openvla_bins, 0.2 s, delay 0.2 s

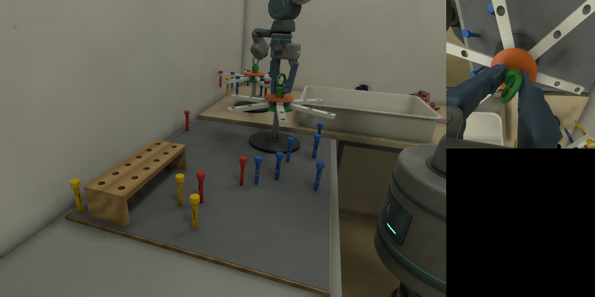R 176 -195 947, -3 92 40, -83 -24 49, 27. Base. Camera 409, 3 -91 -41

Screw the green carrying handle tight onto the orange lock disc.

133 128 130 127 208 163 46 128 128 128
